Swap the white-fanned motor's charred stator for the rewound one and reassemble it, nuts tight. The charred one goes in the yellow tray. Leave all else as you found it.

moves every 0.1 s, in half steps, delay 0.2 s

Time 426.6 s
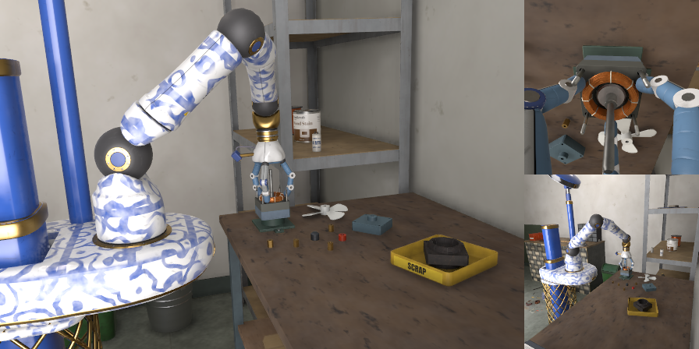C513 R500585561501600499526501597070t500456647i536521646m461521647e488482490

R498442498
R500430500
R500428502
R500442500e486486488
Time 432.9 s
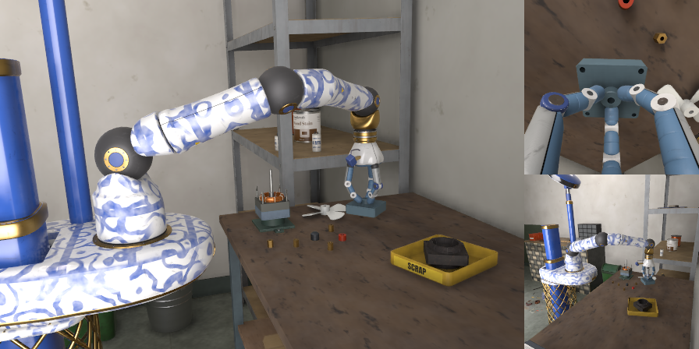C513 R559583545501600500453501588018t500482646i514508646m485509647e505506483

R406438525500464502500
R406438523500464502500m520487488
R408440523500464502500e477460491
R408440523500464502500
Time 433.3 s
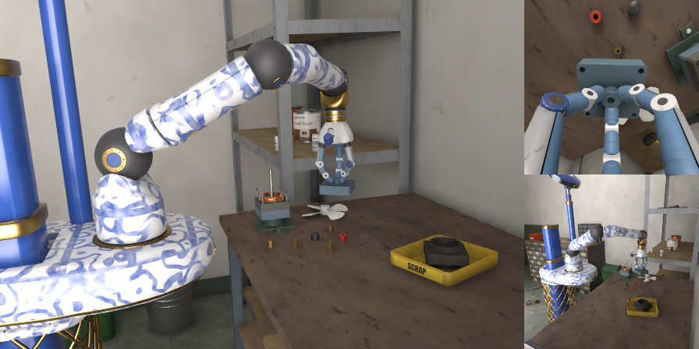C513 R540569550501600500432501573018t500483646i514508646m485509646e498494479

R407440525500462502500
R406440525500462502500
R407440525499464504500
R410448523499466504500e481478507
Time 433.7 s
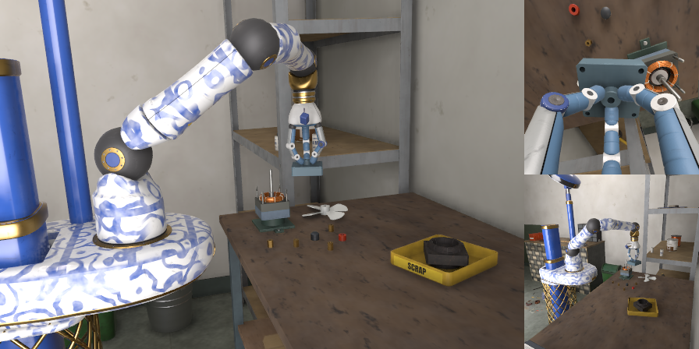C513 R520557556501600500415501552018t500482646i514508646m485508647e493486478

R424484519500470502500
R443520514500476502500
R471534508
R490530503500496502500
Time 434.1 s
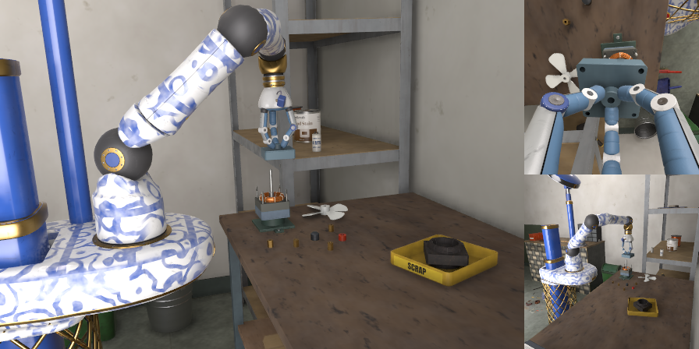C513 R503550560501600500405501531018t500482646i514508646m485508647e490483480

R498516500
hold
hold
hold
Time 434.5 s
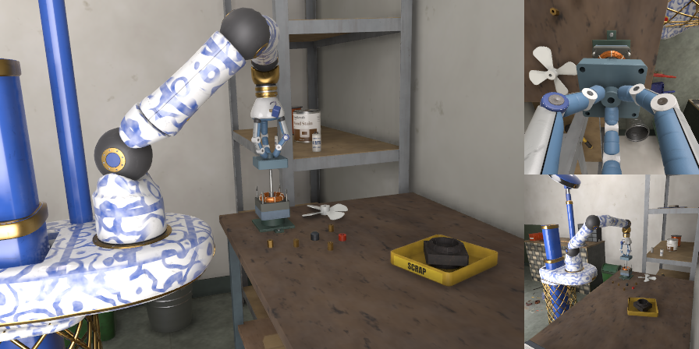C513 R500556560500600500404500528018t500482646i514508646m485508647e491484480

hold
R500504502502498498500
R500512502503496496500
R500514500
R498514500
R500516500
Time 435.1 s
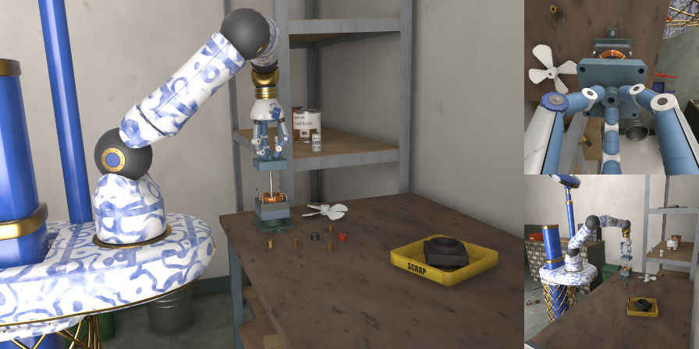C513 R501557561501600501403501526018t500482646i514508646m485508647e491484480

R500522500
R500528500
R500532500
R500534500e514516500
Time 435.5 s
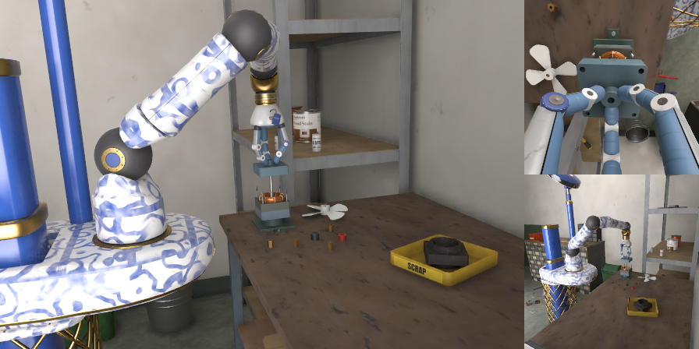C513 R500562561501600501403501526018t500482646i514508646m485508647e492485480

R500532498
R498526500
R498522500
R500524500
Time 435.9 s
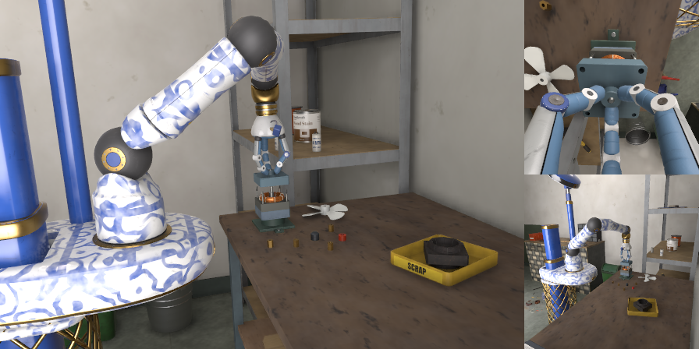C513 R500569561501600501403501526018t500482646i514508646m485508647e495488481

R500526500
R500528500i482487488m519487488
R500530498
R500524500
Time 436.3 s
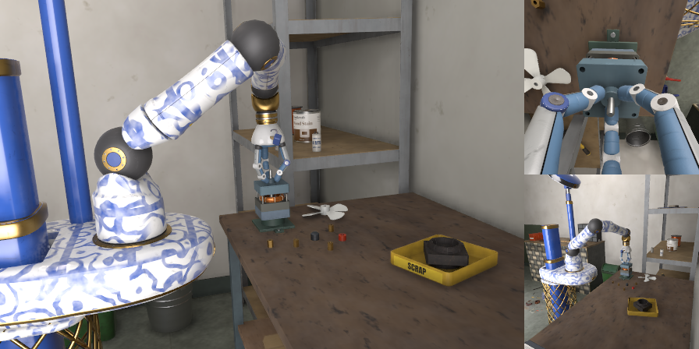C513 R500574561501600501403501526018t500482646i514508646m485508647e496490482

R500514500
R500506500
hold
hold
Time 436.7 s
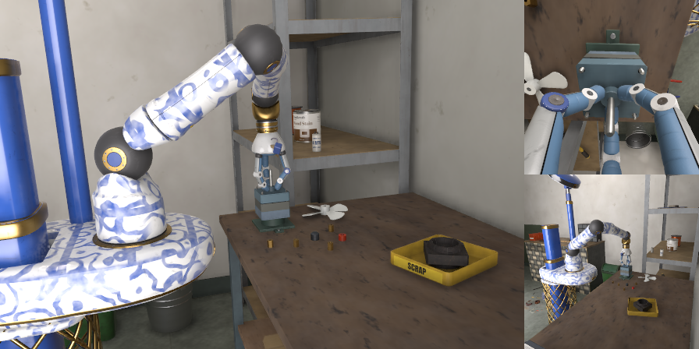C513 R500579561501600501403501526018t500482646i514508646m485508646e497491482

Rt500508497i490493495m510493495
R500500500500502500500t500499500i499500500m501500500
Ri501500500m499500500
Rt500499500i501501500m499501500
Rt500499499i502501499m498501499
R500500500t500498500i502501500m498501500
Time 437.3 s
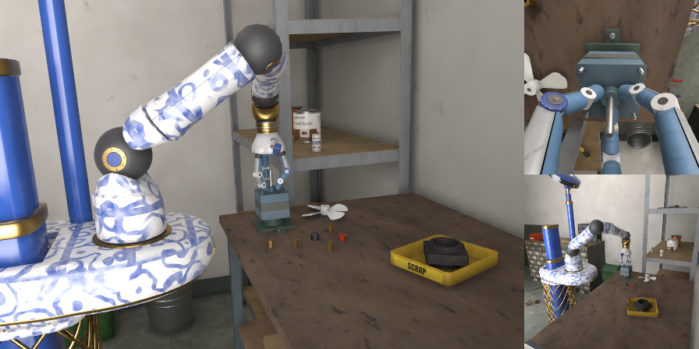C513 R500579561501600501404501527022t500480647i516509647m483509647e497491483

R500490500t500493500i507504500m494504500
R500476500t500494500i506504500m495503500
R500454500t500497500i504503500e492488489
R500438498
R500428500
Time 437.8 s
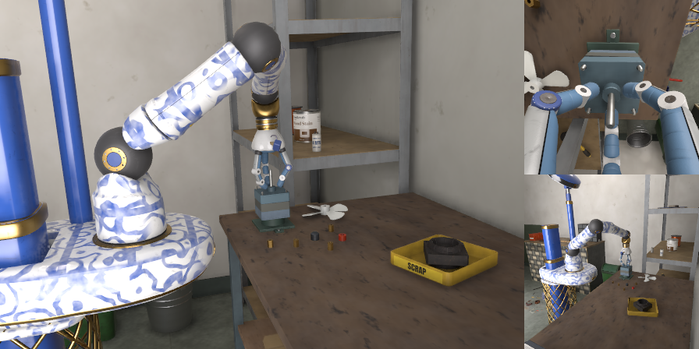C513 R500574561501600501404501527035t500474647i522512647m478512647e495490481

R502428498500502500500
R522442489500512500500
R546462478500522502500
R563504471500530502500
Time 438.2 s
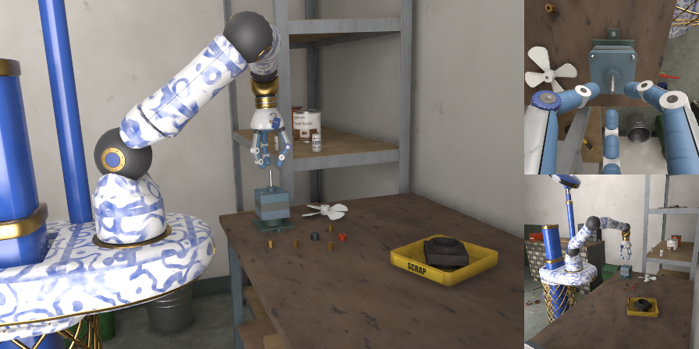C513 R502560560502600501405501530035t500475647i522513647m478513647e491484479

R570544466500536502500e519522481
R574564462500538500500e525530483
R574566462500538500500e522532485
R574564464500538500500e522532489
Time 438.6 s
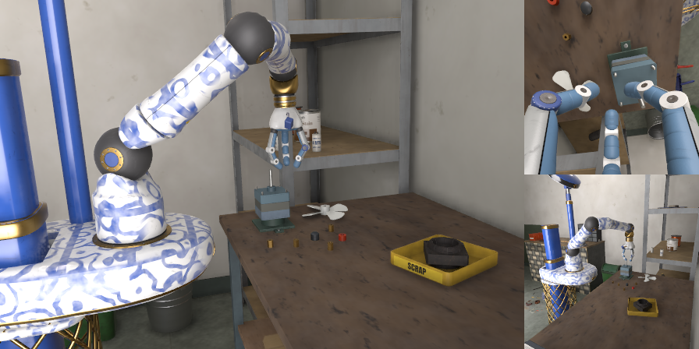C513 R516566553500600501415500553035t500475647i522513647m478513647e494488475

R574564464498538500500e521534493
R570568466498536498500e523536495
R561572470500532498500
R544574478500524498500
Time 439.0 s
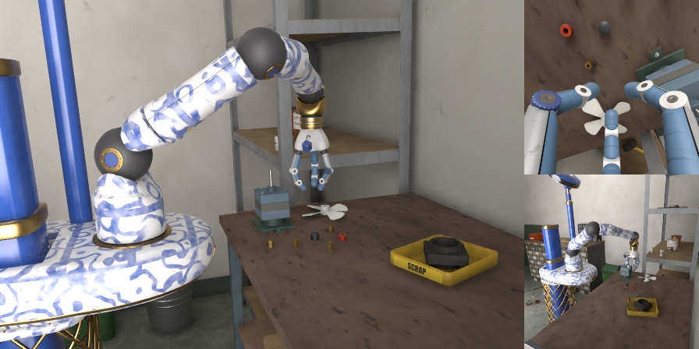C513 R532580545500600500433500574035t500475647i522513647m478513647e499496474

R528574486500514498500
R513560494500506498500
R505542497
R500522500
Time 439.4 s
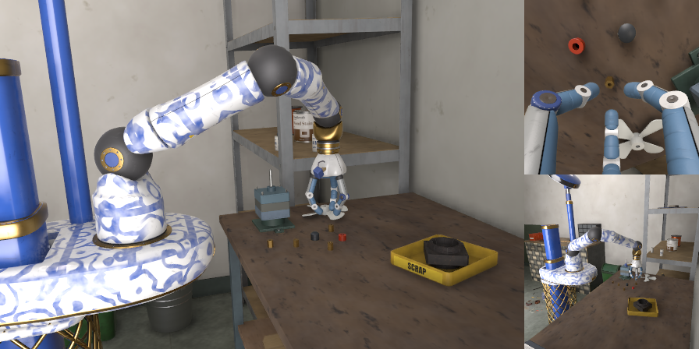C513 R539595542500600500442500582035t500475647i522513647m478513647e503503474

R498506500500500500500
hold
R500498500
R500502500
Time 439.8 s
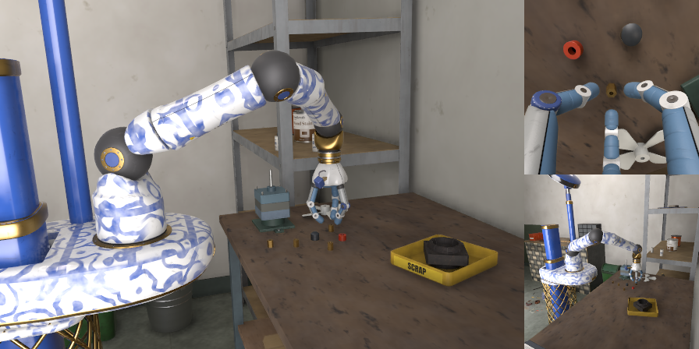C513 R539598542500600500442500582035t500475647i522513647m478513647e504504474

R500510500500502500500
R500520502500504500500
R500526502500506500500
R500526500500506500500e508518501
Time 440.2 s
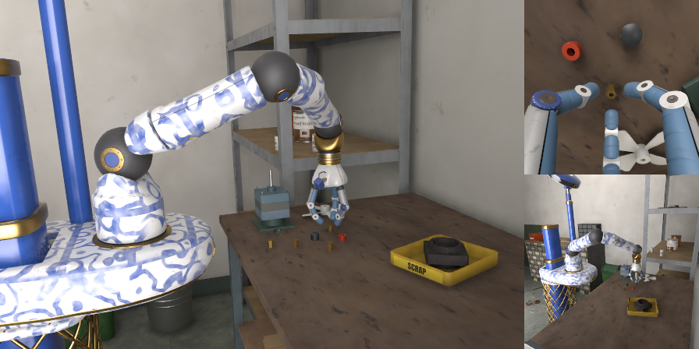C513 R539600542500600500443500582035t500475647i522513647m478513647e504505475

R500516500
hold
hold
hold
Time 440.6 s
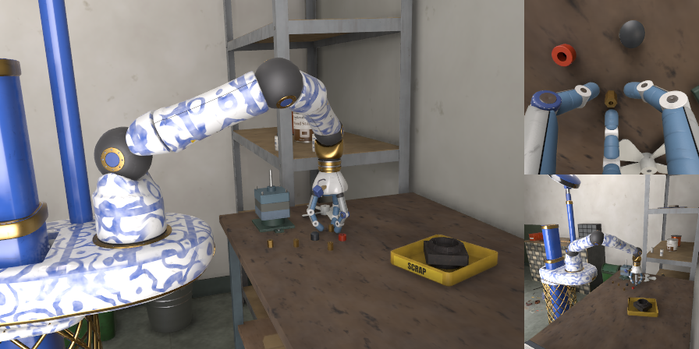C513 R539604542500600500446500584035t500475647i522513647m478513647e505508475

Rt500505500i496498500m504498500
hold
Rt500505500i496498500m504498500
Rt500505500i496497500m504497500
Rt500505500i496497500m504497500
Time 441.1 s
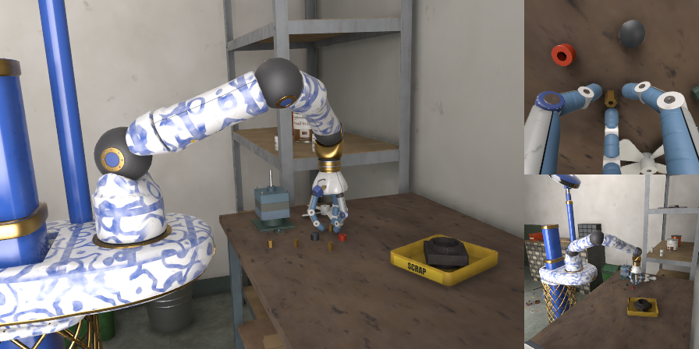C513 R539604542500600500446500584027t500480647i519511647m481511647e505508475

Rt500505500i496497500m504497500
Rt500505500i495498500m505498500
Rt500505500i495498500m505498500
Rt500505500i495498500m505498500
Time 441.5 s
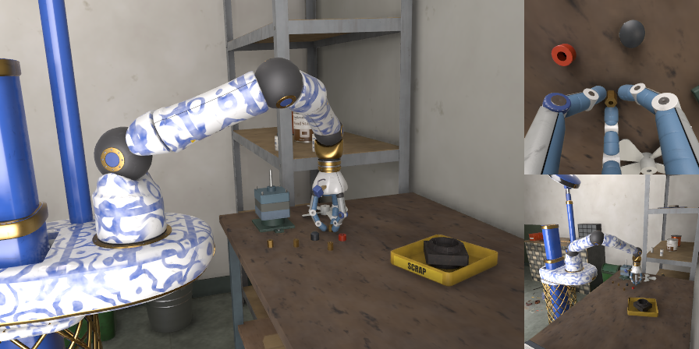C513 R539604542500600500446500584016t500485647i514508647m485508647e505508475

Rt500505500i495497500m505497500
Rt500502499i497498498m503498498
Rt500505497i492495495m508495495
Rt500509494i487492491m513492491
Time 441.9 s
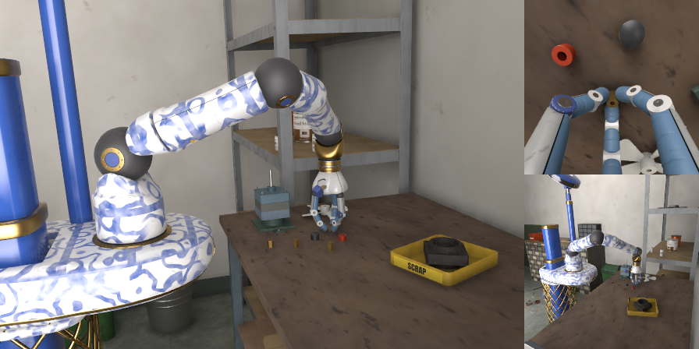C513 R539604542500600500446500584010t500489647i511507648m488507648e505508475

Rt500511494i486492492m514492492
R498494500i487493492
R500484500
R500464500
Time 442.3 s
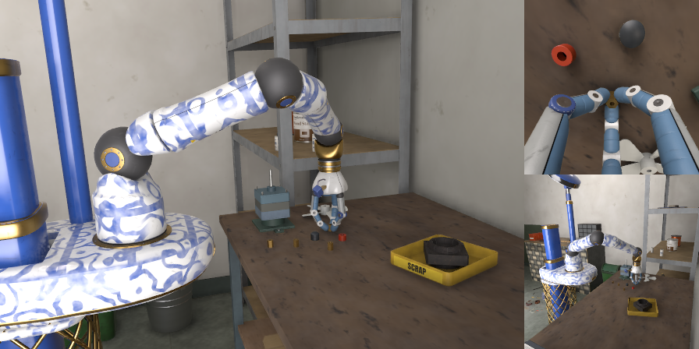C513 R539603542500600500446500584008t500489646i511506646m489506646e505507475

R500444500
R494424501500494500500
R485408506500486500500
R472404512500472500500e477458493
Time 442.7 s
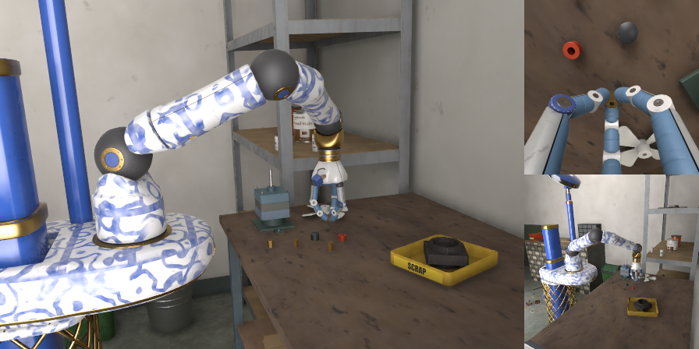C513 R538592542500600500444500583008t500489646i511506646m489506646e503501474

R457410520500458502500e479466493
R442418526498446502500e480470497
R431426528498436502500
R427430532500430502500
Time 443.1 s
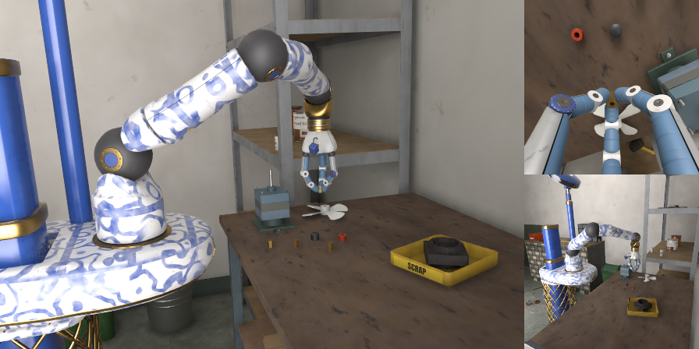C513 R530573546500600500423500564008t500489646i511506646m489506646e498493473

R426432534500428502500
R435458529500436502500
R450500521500450502500e507508507
R470538514500470502500e517522507
